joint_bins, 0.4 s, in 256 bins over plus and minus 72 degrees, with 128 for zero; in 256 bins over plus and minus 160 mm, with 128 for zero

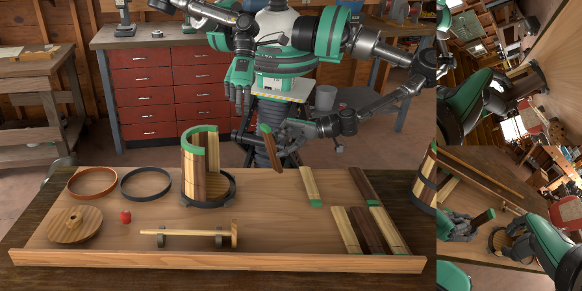R joints 124 21 -104 110 83 -71 78, 439 47 1045, -11 -3 -99, 97 21 -12, 31, tips 15 24 124, 23 70 125, 6 70 125, -10 40 67, -21 39 60. L joints 31 80 -52 121 153 -28 -170, 438 145 921, 80 -47 -38, 51 86 -1, 29, tips 15 -25 124, 24 -69 125, 6 -69 124, -10 -43 56, -22 -42 51. Torso joints 256. Base. Camera 1251 368 1440, -76 -39 -52, -45 90 -1

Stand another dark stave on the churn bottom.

130 117 128 119 127 120 147 84 128 128 128 128 128 128 128 128 128 128 128 128 128 128 128 128 128 128 128 128 128 128 38 128 128 128 128 128 128 128 128 128 128 128 128 128 128 128 128 128 128 128
